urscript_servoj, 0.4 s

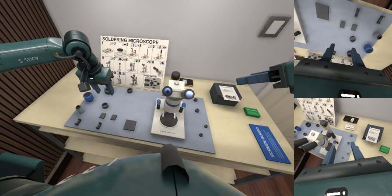R joints 110 81 -84 135 -89 65 -152, 413 -226 1156, 61 36 -71, 51 -86 0, 48. L joints 99 63 -95 120 -94 85 57, 428 253 1020, 20 0 -98, 1 100 0, 52. Torso joints 416. Base. Head 10 46. Camera 109 14 1345, 68 12 -72, 17 -99 0
servoj([1.9143, 1.4124, -1.4680, 2.3500, -1.5589, 1.1314, -2.6613]) # right
rq_move(144) # right
servoj([1.7345, 1.0949, -1.6507, 2.0973, -1.6412, 1.4789, 0.9980]) # left
rq_move(135) # left
set_torso([0.416])
set_base([0.000, 0.000, 0.0000])
set_head([0.1729, 0.8019])

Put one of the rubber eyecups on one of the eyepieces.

servoj([1.6385, 1.0871, -1.6890, 1.8686, -1.6048, 1.4524, 0.7743]) # left
set_head([0.1706, 0.8012])
